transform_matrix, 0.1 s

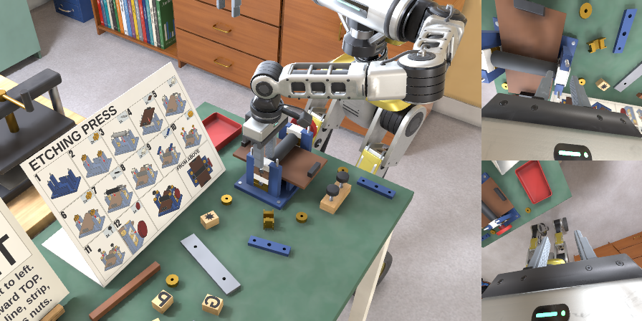R 323 -209 1142, 0 1 -100, -1 -100 -1, 48. L 489 112 953, 0 0 -100, 97 24 0, 34. Base. Camera 1111 743 1761, -48 -55 -68, -75 66 0
right matrix: 1.000 -0.007 -0.004 0.323 -0.007 -1.000 0.005 -0.209 -0.004 -0.005 -1.000 1.142; gripper: 0.048
left matrix: -0.241 0.971 0.005 0.489 0.971 0.241 -0.001 0.112 -0.002 0.004 -1.000 0.953; gripper: 0.034
base: 0.000 0.000 0.000

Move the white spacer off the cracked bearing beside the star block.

right matrix: 1.000 -0.007 -0.003 0.323 -0.007 -1.000 0.006 -0.209 -0.003 -0.006 -1.000 1.142
left matrix: -0.242 0.970 0.005 0.489 0.970 0.242 -0.002 0.112 -0.003 0.004 -1.000 0.948
